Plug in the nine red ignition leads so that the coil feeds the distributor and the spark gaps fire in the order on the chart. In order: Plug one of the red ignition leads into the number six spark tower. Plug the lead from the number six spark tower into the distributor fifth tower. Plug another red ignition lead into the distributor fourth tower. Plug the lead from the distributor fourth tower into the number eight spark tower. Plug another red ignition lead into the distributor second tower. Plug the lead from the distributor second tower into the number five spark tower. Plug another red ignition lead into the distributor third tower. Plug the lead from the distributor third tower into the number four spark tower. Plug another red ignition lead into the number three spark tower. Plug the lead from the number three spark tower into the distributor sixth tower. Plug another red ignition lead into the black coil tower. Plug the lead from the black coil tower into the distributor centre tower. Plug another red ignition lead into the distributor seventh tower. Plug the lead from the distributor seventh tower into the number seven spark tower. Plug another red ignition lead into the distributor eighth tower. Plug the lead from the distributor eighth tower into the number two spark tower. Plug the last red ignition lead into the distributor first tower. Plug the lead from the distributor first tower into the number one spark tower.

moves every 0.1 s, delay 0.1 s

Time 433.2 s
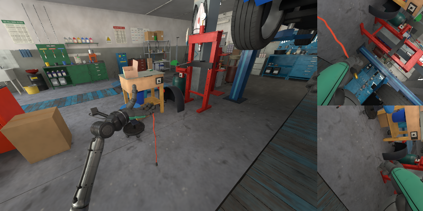C527 R608523298559580512445529578096t515464606i521630607m504630608r487631604l470624585e623540231 L481542364553438559476423441096t515536606i521370607m507370608r484369605l469375583e437609257 E510515

L490449497502500501500e498483531
L490449496503500501500e498481532
L489449496e497478532
L489449496502499500500m476503500e496475532
L490448496503499501500
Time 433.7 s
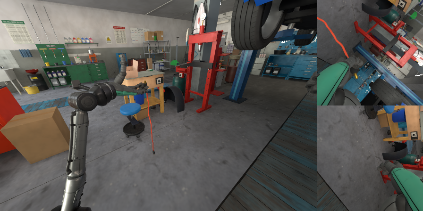C527 R608523298559580512445529578096t515464606i521630607m504630608r487631604l470624585e623540231 L476515362554437556477425438096t515536606i521370607m507370608r484369605l469375583e436599274 E510515

L490450496
L489449496502500501500e503467529
L489449496503500501500m476504498e510465527
L490449496e509463526
L491450496502500500500
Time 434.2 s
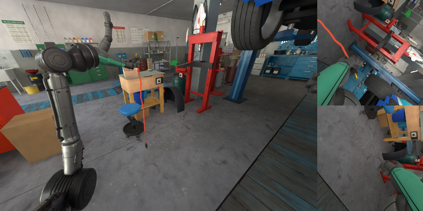C527 R608523298559580512445529578096t515464606i521630607m504630608r487631604l470624585e623540231 L470488360555436554479427435096t515536606i521370607m507370609r484369605l469375583e437582290 E510515

L490450496502500501500m477503498
R500499500 L489449496502500501500e501456518
L489449495503499501500e505455515
L489449495e507455512
L490449496502500500500
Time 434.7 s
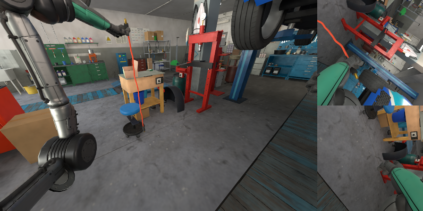C527 R608523298559580512445529578096t515464606i521630607m504630608r487631604l470624585e623540231 L466464358556435552480429432096t515536606i521370607m507370608r484369605l469375583e439559300 E510515

L490450496502500500500r525504499
L489452496502499501500
L491462496502499501500
L494474497
L498488499
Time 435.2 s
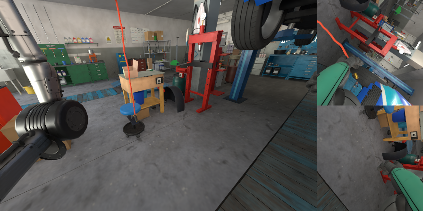C527 R608523298559580512445529578096t515464606i521630607m504630608r487631604l470624585e623540231 L461438356557434549482431430096t515536606i521370607m507369608r484369605l469375583e438536303 E510515

Lm477504499
L500500500
hold
Lr524505498
hold
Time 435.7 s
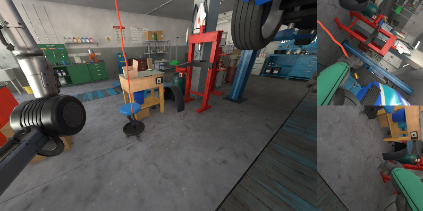C527 R608523298559580512445529578096t515464606i521630607m504630608r487631604l470624585e623540231 L460436356557434550482431430096t515536606i521370607m507369608r484369605l469375583e438533302 E510515

hold
B501501503
B501502508
B501503513
Lr524504500 B502504518
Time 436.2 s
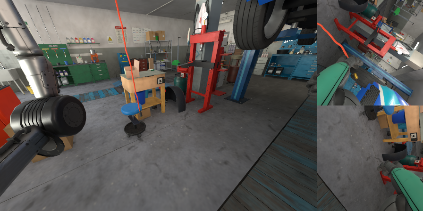C527 R608523298559580512445529578096t515464606i521630607m504630608r487631604l470624585e623540230 L460436356557434550482431430096t515536606i521370607m507370608r484370604l469375583e439533303 E510515

B503506523
Lr525504500 B503507527
B503508532
B504508537
B504510542
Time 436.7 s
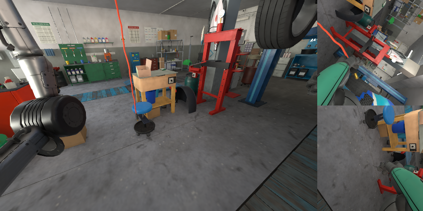C527 R608523298559580512445529578096t515464606i521630607m504630608r487631604l470624585e623540229 L460436356557434550482431430096t515536606i521370607m507370608r484369605l469375583e440533303 E510515

B504511546
B505512550
Lr524505498 B506513555
B506515559
B506515562
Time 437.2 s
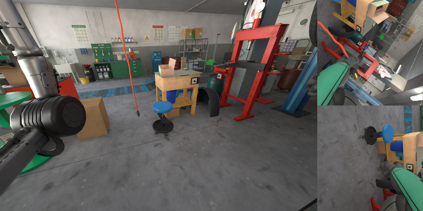C527 R608523298559580512445529578096t515464606i521630607m504630608r487631604l470624585e624540228 L460436356557434550482431430096t515536606i521370607m507370608r484369605l469375583e441533303 E510515

B506516565
B507517569
B507518572
B507518575
B507519578
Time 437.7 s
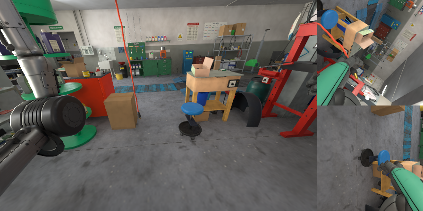C527 R608523298559580512445529578096t515464606i521630607m504630608r487631604l470624585e624540227 L460436356557434550482431430096t515536606i521370607m507370608r484370604l469375583e442533303 E510515

Lr525504500 B508519580
B508520582
Lm476503499 B508521584
B508521586
B508521587
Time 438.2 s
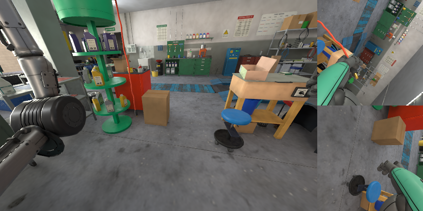C527 R608523298559580512445529578096t515464606i521630607m504630608r487631604l470624585e624540226 L460436356557434550482431430096t515536606i521370607m507369608r484369605l469375583e442533303 E510515

B508521588
B508522588
B508522589
Lr525505498 B508522589
B508522589
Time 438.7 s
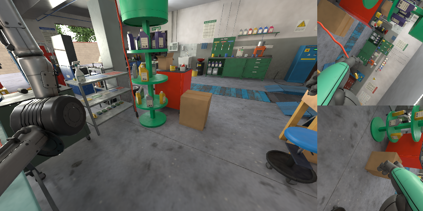C527 R608523298559580512445529578096t515464606i521630607m504630608r487631604l470624585e624540226 L460436356557434550482431430096t515536606i521370607m507369608r484369605l469375583e442533303 E510515

B508522589
B508521588
B508521587
Lm477503498 B508521586
B508521584
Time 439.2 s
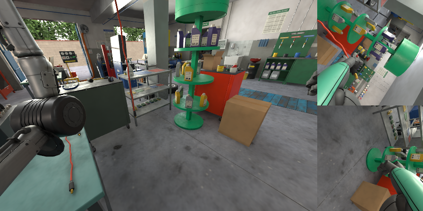C527 R608523298559580512445529578096t515464606i521630607m504630608r487631604l470624585e624540226 L460436356557434550482431430096t515536606i521370607m507370608r484369604l469375583e442533303 E510515

B508520582
B508519580
B507519578
Lr525505500 B507519575
B507518572
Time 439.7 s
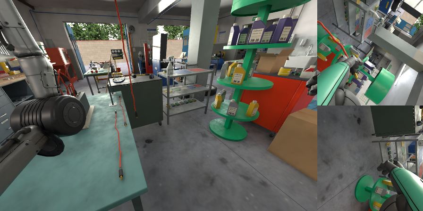C527 R608523298559580512445529578096t515464606i521630607m504630608r487631604l470624585e623540231 L460436356557434550482431430096t515536606i521370607m507370608r484369604l469375583e438533302 E510515

B507516570
B507516566
B506515563
B506514559
B505513555
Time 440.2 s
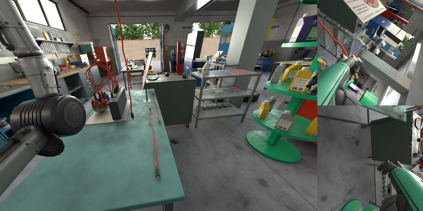C527 R608523298559580512445529578096t515464606i521630607m504630608r487631604l470624585e624540227 L460436356557434550482431430096t515536606i521370607m507370608r484369605l469375583e441533303 E510515

B505513550
B505511546
B505510542
B504509538
B503508533
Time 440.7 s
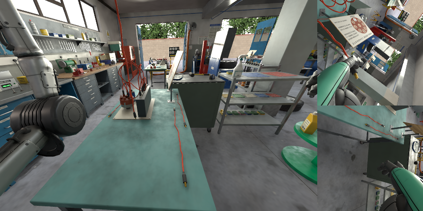C527 R608523298559580512445529578096t515464606i521630607m504630608r487631604l470624585e624540229 L460436356557434550482431430096t515536606i521370607m507370608r484369605l469375583e440533303 E510515

Lr524505499 B503507528
B502506523
B502504519
B502503514
B501502508
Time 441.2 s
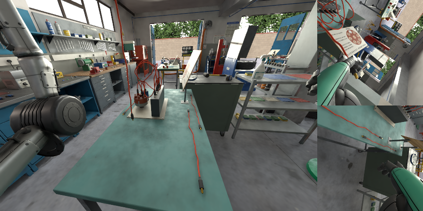C527 R608523298559580512445529578096t515464606i521630607m504630608r487631604l470624585e623540230 L460436356557434550482431430096t515536606i521370607m507370608r484369605l469375583e439533302 E510515

hold
hold
hold
hold
hold
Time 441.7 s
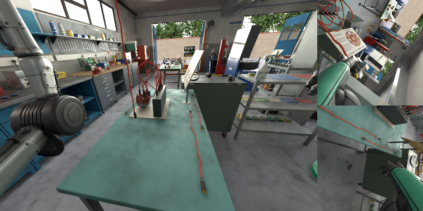C527 R608523298559580512445529578096t515464606i521630607m504630608r487631604l470624585e623540231 L460436356557434549482431430096t515536606i521370607m507370608r484369605l469375583e438533302 E510515

Lm476503499
hold
hold
hold
hold
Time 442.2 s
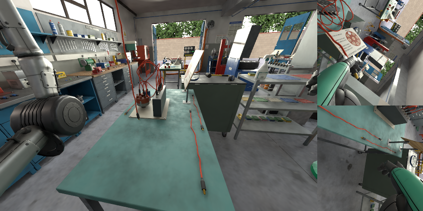C527 R608523298559580512445529578096t515464606i521630607m504630608r487631604l470624585e623540231 L460436356557434550482431430096t515536606i521370607m507370608r484369605l469375583e438533302 E510515

E502497
E507490
E509486
hold
hold
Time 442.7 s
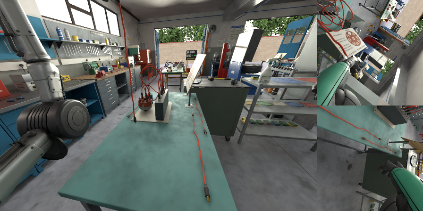C525 R610524295559580511447529580096t515464606i521630607m504630608r487631604l470624585e623540228 L463437356558434548480431430096t515536606i521370607m507370608r484369605l469375583e440534304 E511513

hold
hold
hold
hold
hold
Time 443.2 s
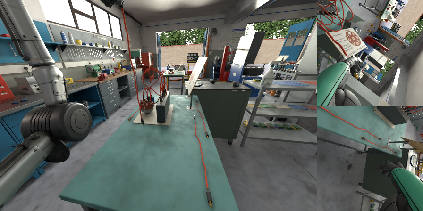C524 R611524295560580511447529580096t515464606i521630607m504630608r487631604l470624585e623541227 L464437357558434548480431430096t515536606i521370607m507370608r484369605l469375583e441534304 E512512

hold
Lm477503498r525504499
hold
hold
hold
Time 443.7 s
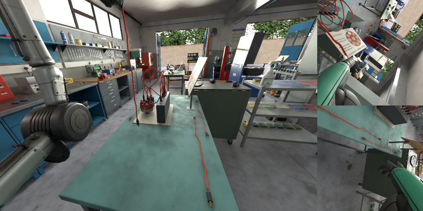C524 R611524295560580511447529580096t515464606i521630607m504630608r487631604l470624585e623541227 L464437357558434548480431430096t515536606i521370607m507369608r484369604l469375583e441534304 E512512

hold
hold
hold
hold
hold
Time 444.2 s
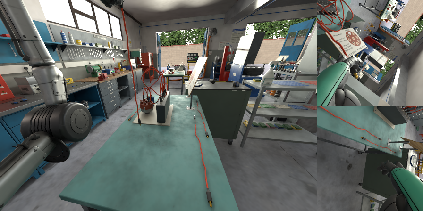C524 R611524295560580511447529580096t515464606i521630607m504630608r487631604l470624585e623541227 L464437357558434548480431430096t515536606i521370607m507369608r484369604l469375583e441534304 E512512

Lm477504499r524505499
hold
hold
Lr524505499
hold
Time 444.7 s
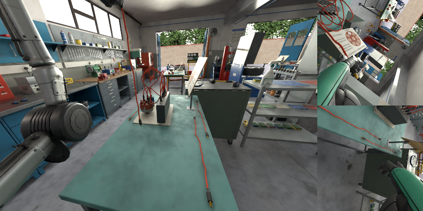C524 R611524294560580511447529580096t515464606i521630607m504630608r487631604l470624585e623541227 L464437357558434548480431430096t515536606i521370607m507370608r484369604l469375583e441534304 E512512

hold
hold
hold
hold
hold
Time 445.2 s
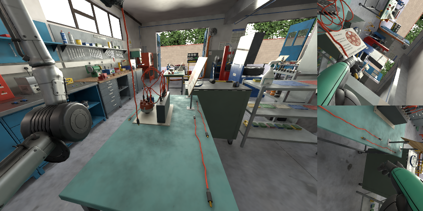C524 R611524295560580511447529580096t515464606i521630607m504630608r487631604l470624585e623541227 L464437357558434548480431430096t515536606i521370607m507370608r484370604l469375583e441534304 E512512

hold
hold
Lm476502499
hold
hold
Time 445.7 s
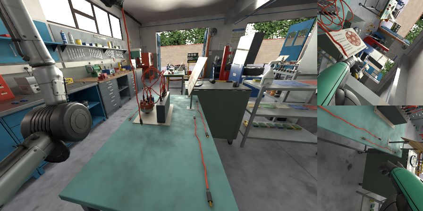C524 R611524294560580511447529580096t515464606i521630607m504630608r487631604l470624585e623541227 L464437357558434548480431430096t515536606i521370607m507370608r484370604l469375583e441534304 E512512

Lr525504500
hold
hold
Lm477504498
hold
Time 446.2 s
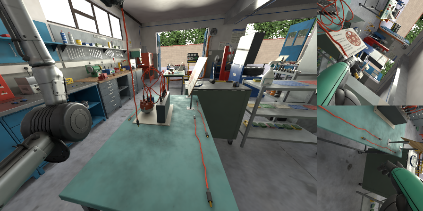C524 R611524294560580511447529580096t515464606i521630607m504630608r487631604l470624585e623541227 L464437357558434548480431430096t515536606i521370607m507369609r484369605l469375583e441534304 E512512

hold
Lr524505499
hold
Lr524505498
hold
